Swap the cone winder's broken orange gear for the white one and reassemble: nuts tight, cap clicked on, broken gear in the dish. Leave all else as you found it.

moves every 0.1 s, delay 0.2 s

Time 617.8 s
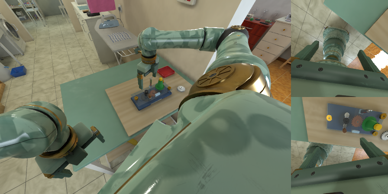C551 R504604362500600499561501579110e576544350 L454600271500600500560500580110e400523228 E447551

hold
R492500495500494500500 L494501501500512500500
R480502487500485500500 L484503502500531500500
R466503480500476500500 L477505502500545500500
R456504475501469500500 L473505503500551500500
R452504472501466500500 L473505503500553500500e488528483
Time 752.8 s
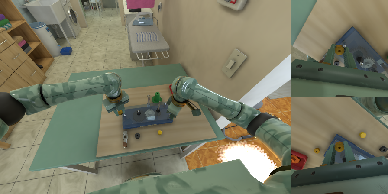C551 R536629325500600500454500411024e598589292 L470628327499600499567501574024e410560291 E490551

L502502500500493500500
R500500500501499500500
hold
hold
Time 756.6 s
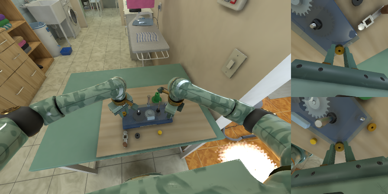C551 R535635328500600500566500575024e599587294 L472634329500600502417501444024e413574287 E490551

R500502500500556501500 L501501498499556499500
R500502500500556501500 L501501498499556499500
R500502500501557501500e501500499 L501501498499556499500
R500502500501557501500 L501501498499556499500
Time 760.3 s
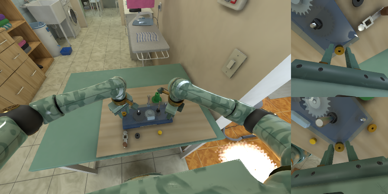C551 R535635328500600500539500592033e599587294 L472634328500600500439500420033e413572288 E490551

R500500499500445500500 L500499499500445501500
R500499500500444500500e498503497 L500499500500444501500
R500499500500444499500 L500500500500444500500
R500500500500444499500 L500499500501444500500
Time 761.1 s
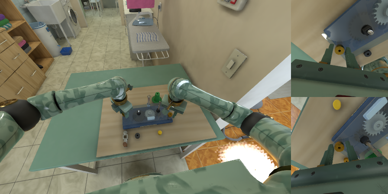C551 R535636328500600500403500525033e597590292 L472634329499600500587501451033e413568290 E490551

R500500500500445499500 L500499499501444500500
R500500500500445499500 L500499500501444501500e499497501
R500499500500445500500 L500499500500445501500
R500499499500444500500e498505496 L500500500500444500500
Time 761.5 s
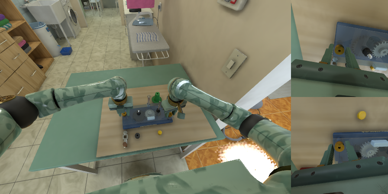C551 R535635328500600500410500457033e597591291 L472634328500600500598500520033e412566291 E490551

R500499499500444500500 L500499500501444500500
R500500499500458499500 L500499500500458500500
R500499500500480500500 L500499499500480500500
R500500500500495500500
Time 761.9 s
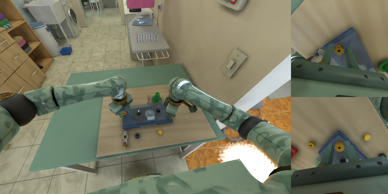C551 R535635328500600500472500404033e596593290 L472634329500600500551500586033e412563292 E490551

hold
hold
hold
R500499500500500500467 L500500500500500500467
hold
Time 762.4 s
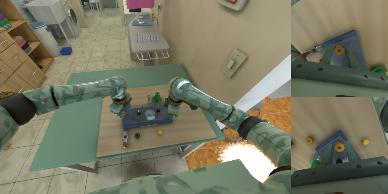C551 R535635328500600500476500403033e596593290 L472634328500600500547500588033e412563292 E490551

hold
hold
R500499500500505500500 L501500500500505500500
R500499500500525500500 L501500500500525500500
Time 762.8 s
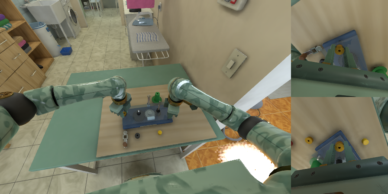C551 R535635328500600500476500403024e596593290 L472634328500600500547500588024e412563292 E490551

R500499500500545500500e501498501 L501500500500544499500
R500499500500554501500 L501500500500554499500
R500499500500555501500 L500500500500556499500
R500499500500556501500e502497502 L500500500499556499500
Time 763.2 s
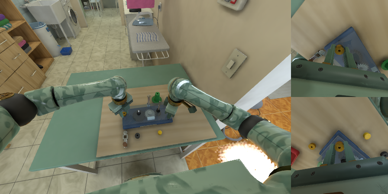C551 R535635328500600500438500422024e596592291 L472634329500600500579500561024e412565291 E490551

R500499500500556501500 L500500500499556499500
R500499500500556501500 L500500499500556499500
R500499500500556501500e502497502 L500500499500556499500
R500499500501556501500 L500500499500556499500
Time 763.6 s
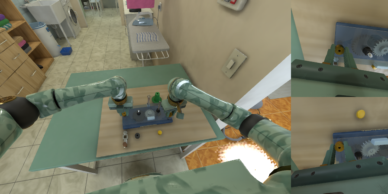C551 R535635328500600500400500490024e597590292 L472634329500600500599500485024e412567290 E490551

R500499500501556501500 L500500499500556499500
R500499500500556501500e502497501 L500500499499556499500
R500499500500556501500 L500500499499556499500
R500499500501556501500 L500500499499556500500
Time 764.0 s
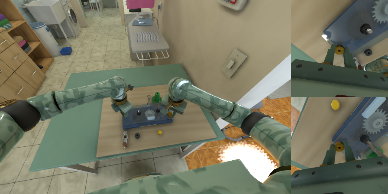C551 R535635328501600500424501565024e598589293 L472634329500600501558501418024e412569289 E490551

R500499500501555501500e502498501 L500500499499556500500
R500499500501555501500 L500500499499556499500
R500499500501556501500 L500500499499556499500
R500500500501557501500 L500500500499556499500
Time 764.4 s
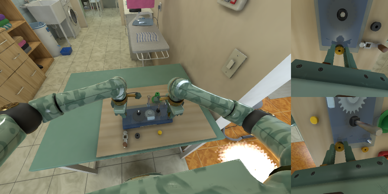C551 R535635328501600499494501600024e598588294 L472634328500600501481501402024e413572288 E490551

R500500500501556501500e501499500 L500500500499556500500
R500499500500556501500 L500500500499556500500
R500499500500556501500 L500500500499556499500
R500499500500556501500e501498501 L500500500499556499500
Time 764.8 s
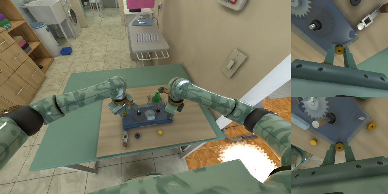C551 R535635328500600500568500574024e599586295 L472634329500600501416501446024e413574287 E490551

R500500500500556501500 L500500500500556499500
R500500500501556501500 L500500500500556499500
R500500500501556501500 L501501499500556499500
R500500500500556501500e501498500 L501501499499556499500
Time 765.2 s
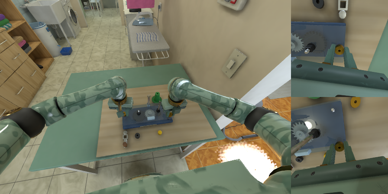C551 R535635328500600499600500502024e600585296 L472634329500600500403500523024e414575287 E490551

R500499500500551501500 L501500499499550499500
R500499500500531501500 L501500499499531498500
R500499500500512501500 L501500499499512499500
hold
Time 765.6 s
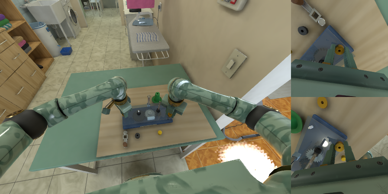C551 R535636328500600500579499438024e600584296 L472634329499600500439499579024e414576286 E490551

hold
R500499500501499501510 L501500499499500499510
R500499500501499500509 L501500499499500499509
R500500499500500500500
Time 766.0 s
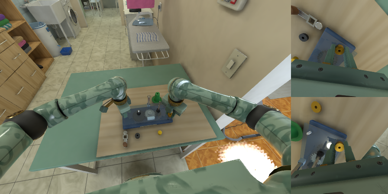C551 R535636328500600500572499430025e600584296 L472634329500600500448500585024e414577286 E490551

hold
R500500499500495501500 L500500500500494500500
R500500499500475500500 L500500500500475500500
R500500500500456500500e498504498 L500500500500456501500
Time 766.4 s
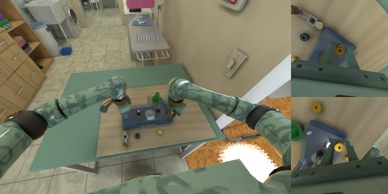C551 R535636328500600500572500431033e600584296 L472634328500600499447501585033e414577286 E490551

R500499500500446499500 L499499500500446501500
R500499500500444499500 L500499500501444501500
R500499499500444499500 L500499500501444501500
R500500499500445500500e498505497 L500500499500445501500e499499501
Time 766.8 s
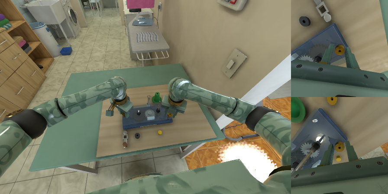C551 R535636328500600500597500476033e600585295 L472634329500600499412501547033e414576287 E490551

R500500500500444500500 L500499500500444501500
R500500500500444500500 L500499500500444501500
R500499500500444499500e498503498 L500499500501444501500
R500500499500444499500 L500500499500444501500
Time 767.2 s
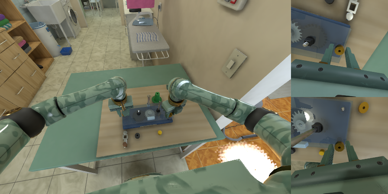C551 R535635328500600500579500562033e599586295 L472634329500600500409500459033e413573287 E490551

R500500499500444499500 L500499499500444500500
R500500500501444500500 L500499500500444500500
R500499500501445500500e498505497 L500499500501445501500
R500499500500445499500 L500500499500445501500
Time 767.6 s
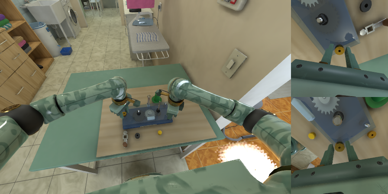C551 R535636328500600499509500600033e599587294 L472634329500600500466500406033e413571288 E490551

R500500499500444499500 L500500499500444501500
R500500500500444500500e498504497 L500499500500444500500e500497501
R500499500500444500500 L500499500501444500500
R500499499500444499500 L500500500500444501500
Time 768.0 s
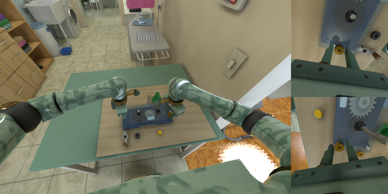C551 R535635328500600500435500576033e598589293 L472634328500600500544500410033e413569289 E490551

R500499500501444499500e498504497 L500500500500445501500
R500500500500444500500 L500499500500444500500
R500500499500445500500 L500499499501444500500
R500500499500445500500e498505497 L500499499500445501500
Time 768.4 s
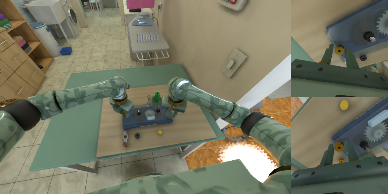C551 R535635328500600500400500505033e597590292 L472634329499600500595501470033e413567290 E490551

R500500500501444499500 L500499499500445501500
R501500500500444499500 L500499500500444500500
R500499500500444499500e498504497 L500500500501444500500
R500499500500449500500 L500499500501449500500
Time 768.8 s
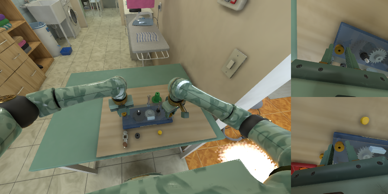C551 R535635328500600500427500432033e596592291 L472634328499600500588501547033e412564291 E490551

R500500499500469500500 L500499500500469500500
R500500499500489500500 L500500500500488500500
hold
R500499500
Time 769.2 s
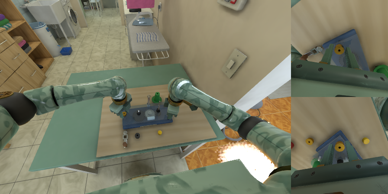C551 R535635328500600500476500403033e596593290 L472634329500600500548500588033e412563292 E490551

R500499500500500500467 L500499499500501500467
hold
hold
hold
